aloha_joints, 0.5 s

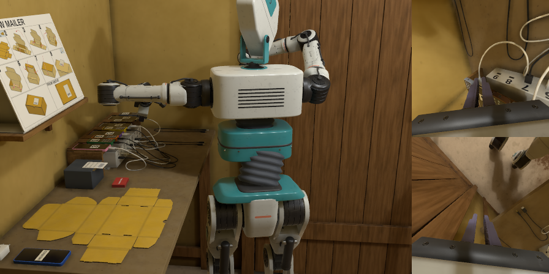R joints 121 12 -118 87 115 -65 39, 511 -21 153, 17 8 -98, -44 90 0, 20. L joints 96 85 -106 116 45 -49 133, 548 450 113, 73 15 -67, -68 19 -71, 9. Torso joints 360. Base. Camera -1630 353 703, 95 -9 -31, -10 -99 -2
[1.680, 1.486, -1.856, 2.021, 0.782, -0.860, 2.313, 0.07, 2.108, 0.215, -2.066, 1.524, 2.011, -1.131, 0.683, 0.15, 0.360, 0.000, 0.000, 0.000]

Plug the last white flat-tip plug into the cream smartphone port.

[1.670, 1.455, -1.855, 2.004, 0.712, -0.937, 2.392, 0.00, 2.106, 0.209, -2.065, 1.519, 2.012, -1.132, 0.683, 0.15, 0.360, 0.000, 0.000, 0.000]
